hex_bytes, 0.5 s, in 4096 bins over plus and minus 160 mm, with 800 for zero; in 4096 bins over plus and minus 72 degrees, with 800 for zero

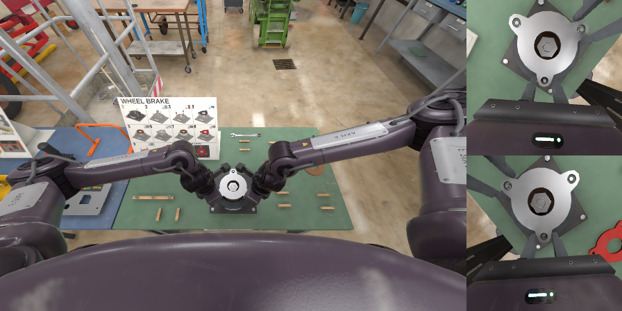R 62 619 215, -21 97 12, 50 0 86, 31. L -63 619 215, 21 97 11, 50 0 -87, 31. Base. Head 0 57. Camera 708, 0 84 54, 100 0 0

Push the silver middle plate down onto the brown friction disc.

7C97FC8CA800800800FFF7CA8068D1800800800FFF800800800800800
